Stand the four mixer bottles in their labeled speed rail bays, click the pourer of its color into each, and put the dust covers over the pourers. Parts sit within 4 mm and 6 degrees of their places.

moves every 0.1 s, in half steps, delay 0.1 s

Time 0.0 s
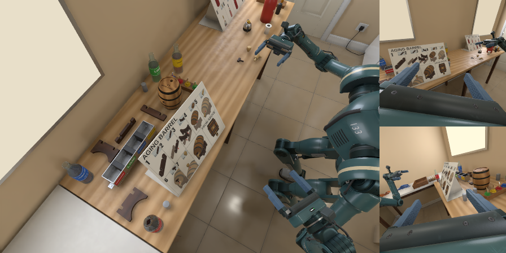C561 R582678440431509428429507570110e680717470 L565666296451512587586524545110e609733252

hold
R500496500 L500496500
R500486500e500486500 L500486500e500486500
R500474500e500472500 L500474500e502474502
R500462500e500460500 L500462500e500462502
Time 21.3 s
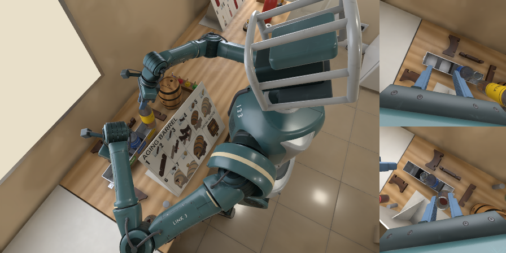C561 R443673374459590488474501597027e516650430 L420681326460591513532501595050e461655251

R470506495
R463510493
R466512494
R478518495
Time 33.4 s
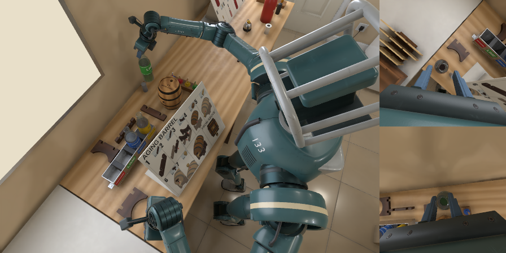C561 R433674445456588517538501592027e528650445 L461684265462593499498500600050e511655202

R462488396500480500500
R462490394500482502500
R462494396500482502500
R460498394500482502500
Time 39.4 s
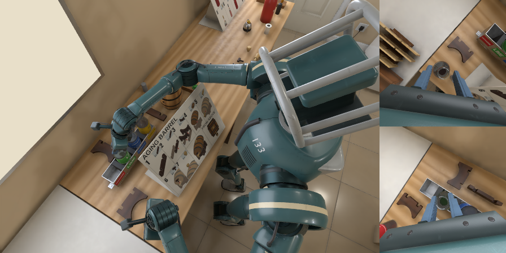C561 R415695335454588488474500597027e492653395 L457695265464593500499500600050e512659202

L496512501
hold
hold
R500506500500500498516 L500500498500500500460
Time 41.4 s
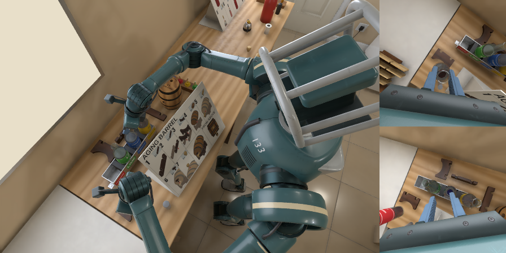C561 R432676352454589497496501600034e498645414 L439679285464593505514500599027e491657222

R561500597499528496500 L430472581500518502500
R564506595499526496500 L433476580500516500500
R566510596501526496500 L435484578502514500500
R564514594501528496500 L438492572502512502500
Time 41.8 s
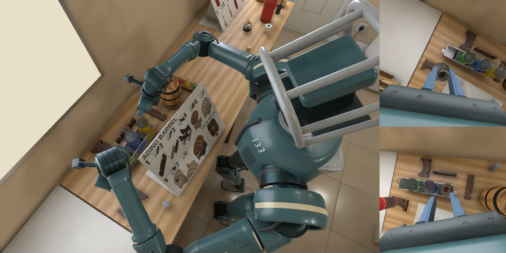C561 R444676372456590505516502599034e509646430 L424674301465593510526500596027e482652239

R564516594501528496500 L450500556500508502500
R566518592501526496500 L467502538
R568518590498526498500 L485504518
R569522586498526498500 L495504505
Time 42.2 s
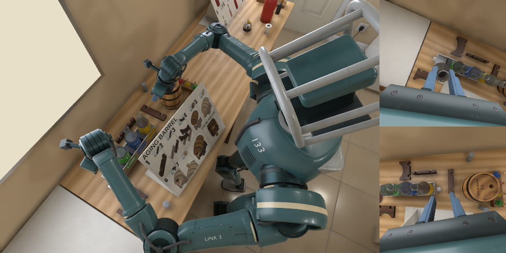C561 R458679391459590514535502594034e524647443 L413674313465593512532500595027e478648254

R569522586500528498500 L500504498
R569522586501528496500 L500502498
R571526586501528496500
R571528582499528496500
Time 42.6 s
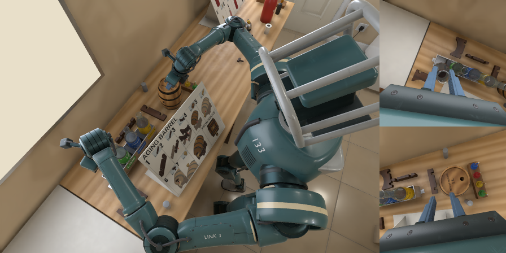C561 R472683410464591521553502585034e543647452 L413675314465593512532500595027e478649254

R572534578498530498500
R573540575500530498500
R571552570501532496500
R564562561499530496500
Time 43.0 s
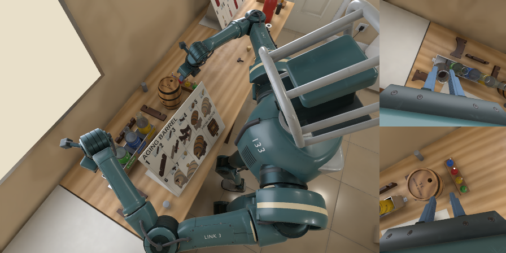C561 R487691427470592527570502572034e565643456 L413675314465593512532500595027e478649254

R554576548498524498500
R542578534500516498500
R528566520500508500500
R517546510
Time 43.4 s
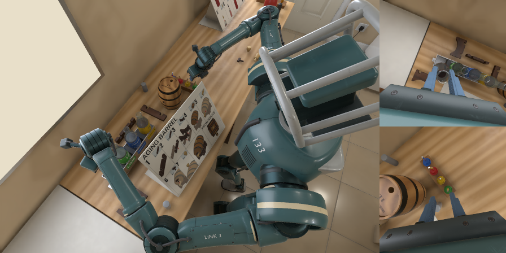C561 R499706437477592531581500558034e576640456 L413675314465593512532500595027e478649254

R508524503
R504508501
hold
hold
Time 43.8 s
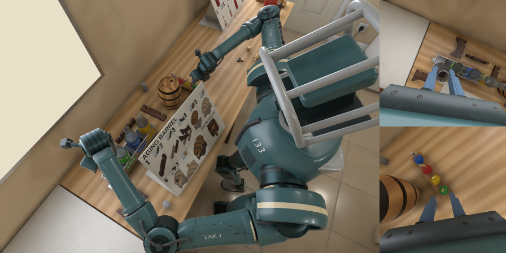C561 R501712439477592531582501558034e577639455 L413675314465593512532500595027e478649254

L487502504
R500500500 L475506509
L468512512
L470514510
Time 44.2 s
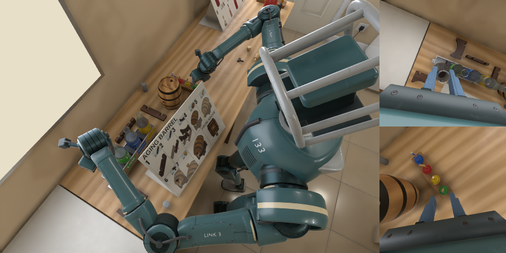C561 R501712439477592531582501558034e577639455 L410676314465593512532500595027e477648256

L481518505
L494522503
L500524500
L502520500
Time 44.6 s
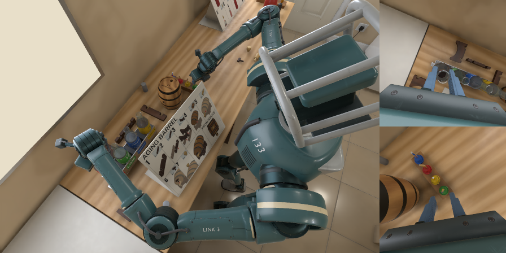C561 R501712439477592531582501558034e577639455 L405681316464593512532500595027e477649260

L502510498
L502502500
hold
hold
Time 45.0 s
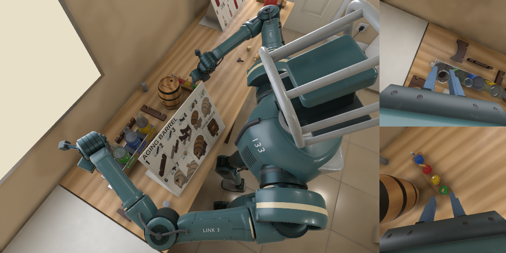C561 R501712439477592531582501558034e577639455 L406684316464593512532500595027e477651260

hold
hold
hold
hold
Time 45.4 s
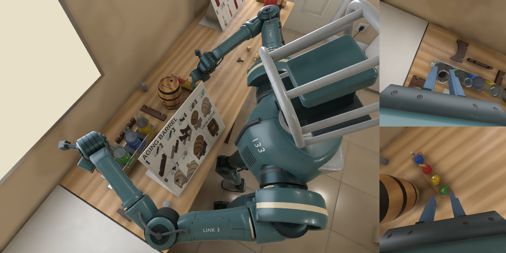C561 R501712439477592531582501558034e577639455 L406684316464593512532500595027e477651260

hold
Le499480490
Le498470488
L500494498e497464490
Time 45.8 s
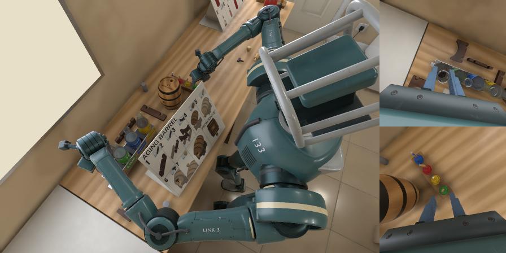C561 R501712439477592531582501558034e577639455 L406684316464593512532500595027e477649259

Le499468492
hold
hold
hold
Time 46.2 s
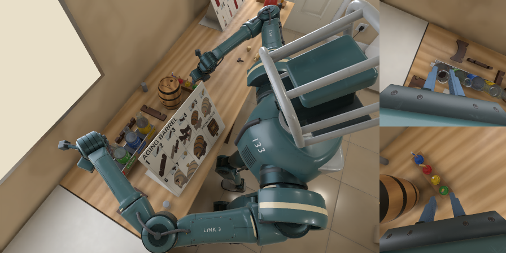C561 R501712439477592531582501558034e577639456 L405684316465593512532500595027e477644257

L502510500
R500502502 L502526500
R497516506 L500542500
R495532509 L500546500
